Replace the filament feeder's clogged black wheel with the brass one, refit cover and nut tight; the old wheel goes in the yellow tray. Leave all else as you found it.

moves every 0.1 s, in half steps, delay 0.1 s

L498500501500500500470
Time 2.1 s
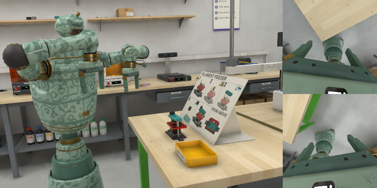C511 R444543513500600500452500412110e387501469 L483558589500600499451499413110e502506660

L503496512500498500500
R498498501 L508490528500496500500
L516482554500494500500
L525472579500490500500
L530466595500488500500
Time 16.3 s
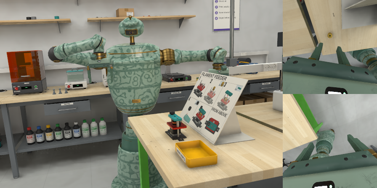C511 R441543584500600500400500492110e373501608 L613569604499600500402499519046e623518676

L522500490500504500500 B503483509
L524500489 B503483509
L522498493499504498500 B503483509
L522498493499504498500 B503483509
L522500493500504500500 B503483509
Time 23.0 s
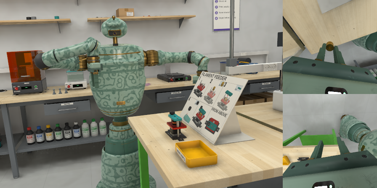C511 R437548570500600500468500595045e366510579 L591579621500600499408501539025e592521694

R533512496499604498500 L391480489501506502500
R533510496499602498500 L393484481501508502500
R531512497500602500500 L394486473501508502500
R531512497500604500500e532508491 L396484465501508502500
R533510496497604499500e531502492 L401484454501508502500
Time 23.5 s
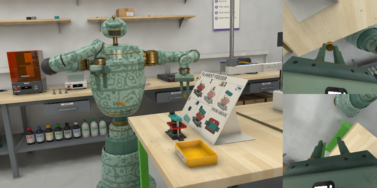C511 R447551569500600500568500573045e378517575 L559574616500600500410500544025e595517678

R534510497497604499500e531506492 L407484444500508500500
R532512498499604498500e529506493 L414486434498508501500e483472373
R531512497499604498500e530502495 L421488425498508501500
R531510497499604498500e528504496 L426488422498508501500
R531510497499602498500e528506496 L432488427498506501500
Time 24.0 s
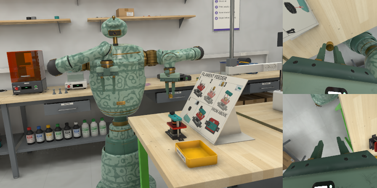C511 R455554568500600500600500494045e385518573 L538571601500600500414500550025e592511650

R532510498499602498500e531504497 L447490444498506501500
R532510498499604498500e531502497 L465494463
R532510498497604499500e534506497 L481496481
R532510498500604500500e532506498
R532510498499604498500e531504499
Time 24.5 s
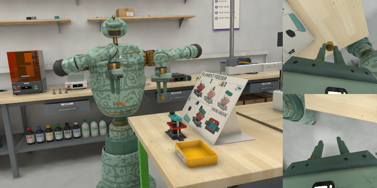C511 R464558567499600499543500410045e395520572 L526569588500600499416500554025e584508632

R534510497499600498500e533508500
R531510497499570498500
R525510498500536500500
R514506500500514500500
R506500501
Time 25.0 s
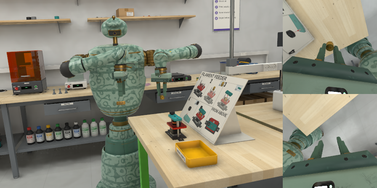C511 R472561566499600500479500402045e402522572 L526569588500600499416500554025e584508632

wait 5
R499498503
hold
hold
hold
B500499501
B502496505
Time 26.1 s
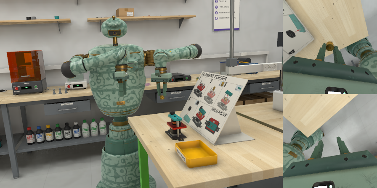C511 R473560566499600500479500402045e402522572 L526569588500600499416500554025e584508632

B504491511
B506486518
B508481524
B510477529
B512473534
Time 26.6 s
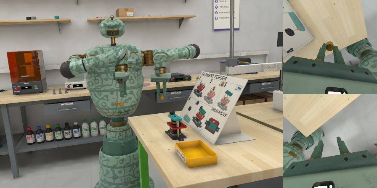C511 R473560564499600500485500401045e403522566 L525569589500600499413500549025e581508636

B514468540
B516464546
B518461551
B520457555
B522453559
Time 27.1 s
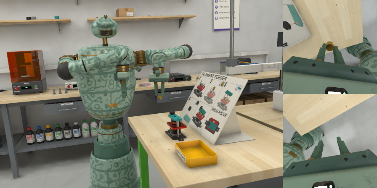C511 R475560557499600500500500400045e405522548 L522569589500600499406500535025e570508645

B524450564
B525448567
B526446570
B528443573
B529441575
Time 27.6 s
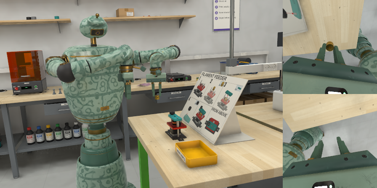C511 R482560545499600500527500404045e418522514 L518569589500600499400500508025e547508656

B529440577
B530439579
B531437582
B532436583
B532437582
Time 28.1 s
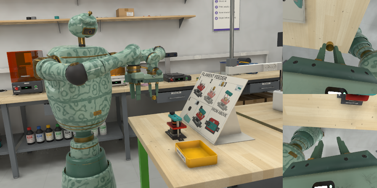C511 R490560536500600500552500415045e435522492 L514569588500600499402500482025e526508660

B531437582
B531437581
B530438579
B530439579
B530440577
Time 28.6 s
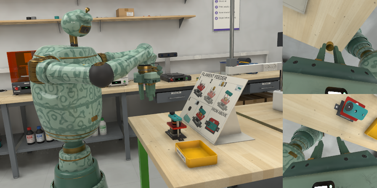C511 R503560528500600499575500434045e464522470 L510569585501600499412500453025e500508658

B528442574
B527445572
B526447569
B524450564
B522452560
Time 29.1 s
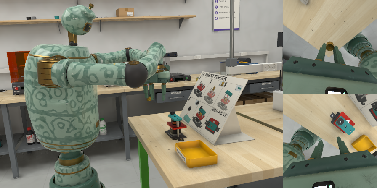C511 R516560526500600499591500458045e495522458 L507569582501600500428500430025e478508649

B521455557
B519460552
B517464547
B514468541
B512471536
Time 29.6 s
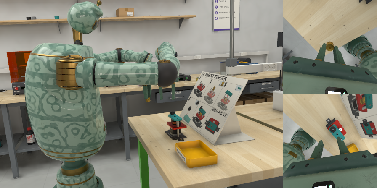C511 R527560526500600500597500477045e519522456 L506569579501600500444500417025e463508639

B511475531
B509480525
B507485519
B504490513
B502495507
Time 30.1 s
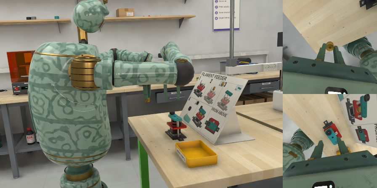C511 R532560527500600500599500488045e532522456 L506569577501600500453500411025e457508632

hold
hold
hold
hold
R497512499500498500493
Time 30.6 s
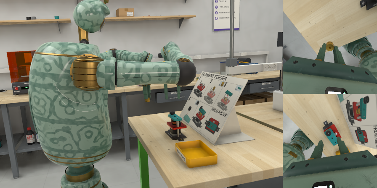C511 R532560527500600499599500489045e533522456 L505569577501600500455500411025e456508631

R497528502500496500500
R496548505501492502500
R494560506503490501500
R493554504503492501500
R496542500
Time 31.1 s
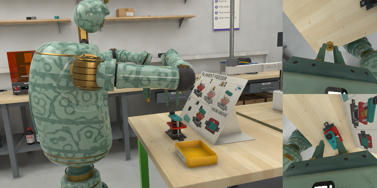C511 R531570528499600500600501494038e533528456 L505569577501600500455500411025e456508631

R498534501500498500500
R498526501
R498512501
R499504498
hold
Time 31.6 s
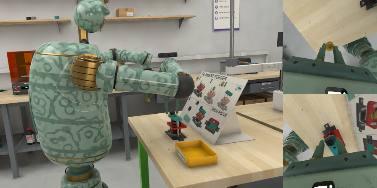C511 R531578528499600501600501496038e532533456 L505569577501600500455500411025e456508631

R499498498500500500462
hold
hold
hold
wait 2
R497498499500456500500
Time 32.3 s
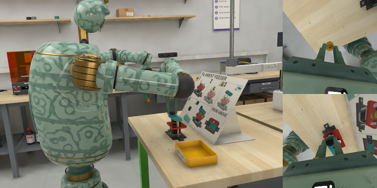C511 R531578528499600501600501496024e532534456 L505569577501600500455500411025e456508631

R497498499500412500500
R497498499500396500500
R498498501500398500500
R500498500500396500500
R500498500500396500500
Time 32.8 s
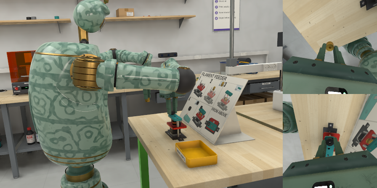C511 R531578528499600501579500562024e533528455 L505569577501600500455500411025e456508631

R500498500500396500500
R500498500500396500500
R500498500500396500500
R500498500500396500500e501482497
R500498500502396499500
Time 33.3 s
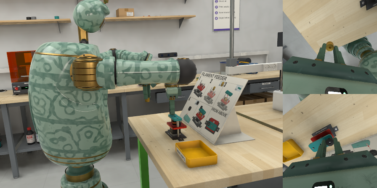C511 R531578528499600501493499600024e533520455 L505569577501600500455500411025e456508631

R500498500502398499500
R500498500502398499500
R500498500502396499500
R500498500502396499500
R500498500500396500500
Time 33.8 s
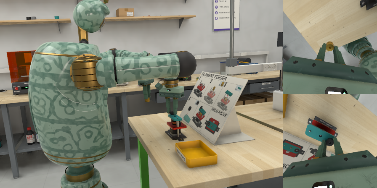C511 R531578528499600500413499550024e533514455 L505569577501600500455500411025e456508631

R498498501500398500500
R498498501500398500500
R498498501500396500500
R500498500500396500500
R500498500500398500500
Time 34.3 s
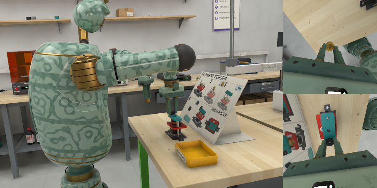C511 R531578528499600500410500456024e533509456 L505569577501600500455500411025e456508631

R498498501500396500500
R498498501500394500500
R498498501500396500500e499496503
R498498501500396500500
R500498500500398500500
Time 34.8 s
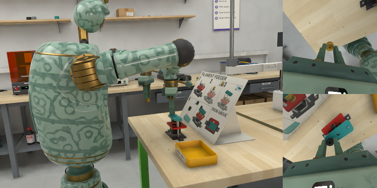C511 R531578528499600500487500401024e532505457 L505569577501600500455500411025e456508631

R500498500500396500500
R500498500500404500512
R500498500500440500500
hold
hold
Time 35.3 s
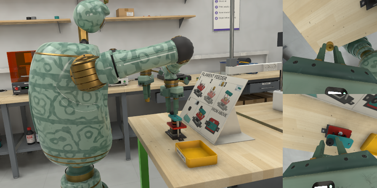C511 R531578528499600500566501425036e532503458 L505569577501600500455500411025e456508631

hold
hold
R497500499500546500500
R497500499500590500500
R499500498500606500500
R500500500500610500500
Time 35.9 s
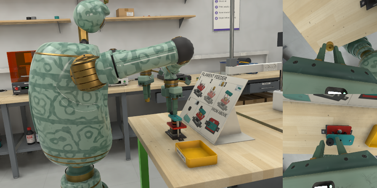C511 R531578528499600500528501404036e532504457 L505569577501600500455500411025e456508631

R500498500500610500500
R499498498500610500500
R499500498502610499500
R497500499502610499500
R500498500500608500500
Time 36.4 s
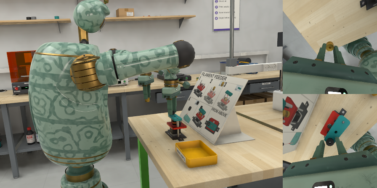C511 R531578528499600501440500420036e533507457 L505569577501600500455500411025e456508631

R500500500500608500500e502524496
R500500500500608500500
R497500499500610500500
R497500499500608500500
R498500501500608500500
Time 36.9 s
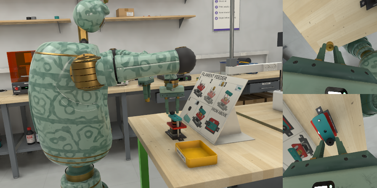C511 R531578528499600501400499510036e533512456 L505569577501600500455500411025e456508631

R500500500500608500500
R499498498500608500500
R499498498500608500500
R497500499500610500500
R498500501500608500500
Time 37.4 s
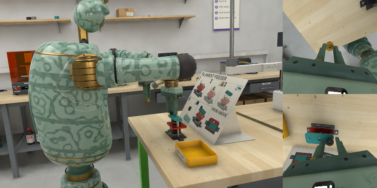C511 R531578528499600501457499590036e533518455 L505569577501600500455500411025e456508631

R499500498500608500500e499530503
R499500498500610500500
R499500498500610500500
R500498500500608500500
R498500501498608501500
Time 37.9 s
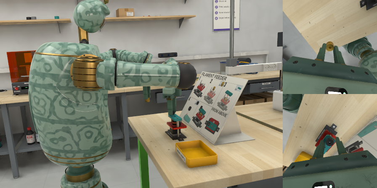C511 R531578528499600501563499578036e533526455 L505569577501600500455500411025e456508631

R498500501498610501500
R497500499500602500500
R497500499499562498500
R499500498499520498500
R500500500500504500500
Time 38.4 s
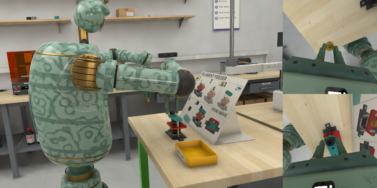C511 R531578528499600501599501511036e532531455 L505569577501600500455500411025e456508631

R500498500500500500464
hold
hold
hold
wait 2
R497498499500454500500e501496497
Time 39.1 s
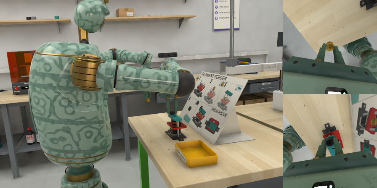C511 R531578528500600500600500509024e532531456 L505569577501600500455500411025e456508631

R497498499500408500500
R499498498500392500500
R499498498500392500500
R500498500500392500500
R500498500500392500500
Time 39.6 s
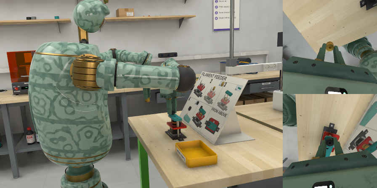C511 R531578528499600501566500575024e533526455 L505569577501600500455500411025e456508631

R500498500500392500500
R500498500500390500500
R500498500500390500500
R500498500500390500500
R500498500500394500500
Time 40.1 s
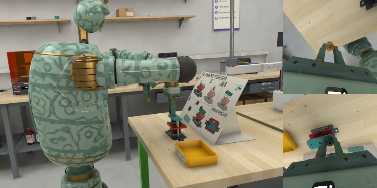C511 R531578528499600501470499596024e533518455 L505569577501600500455500411025e456508631

R501498502502394499500
R501498502502390499500
R501498502502390499500
R501498502502390499500e499490503
R499498503502392499500
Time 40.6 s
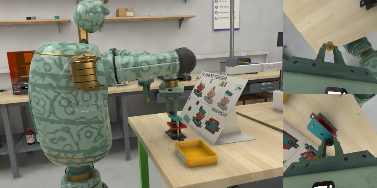C511 R531578528499600500403499525024e533512456 L505569577501600500455500411025e456508631

R499498503502390499500
R499498503502392499500
R499498503502390499500
R498498501502390499500
R498498501502390499500
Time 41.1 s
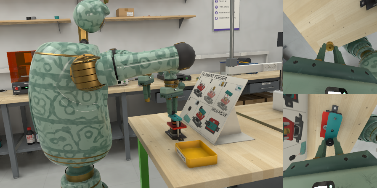C511 R531578528499600500428499430024e533508457 L505569577501600500455500411025e456508631

R498498501502390499500
R498498501502392499500
R498498501500390500500
R498498501500392500500
R498498501500400500512
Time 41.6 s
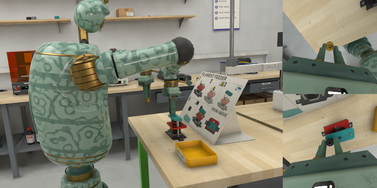C511 R531578528499600500523500403024e532503458 L505569577501600500455500411025e456508631

R498498501500438500500
R499498498500478500500
hold
hold
R500500500
